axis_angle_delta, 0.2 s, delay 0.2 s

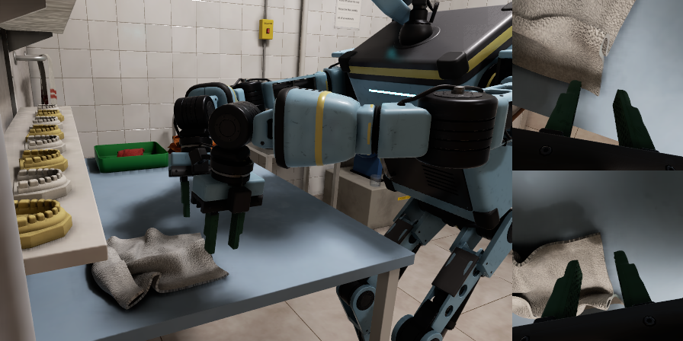R 639 -60 816, 10 33 -94, -99 14 -6, 35. L 651 101 820, 8 -7 -99, -99 -11 -7, 36. Base. Camera 885 659 1129, -45 -85 -28, -89 46 3

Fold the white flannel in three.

right position: 0.1 0.3 -1.3
left position: 0.1 0.1 -1.4
base: 0.0 0.0 0.0
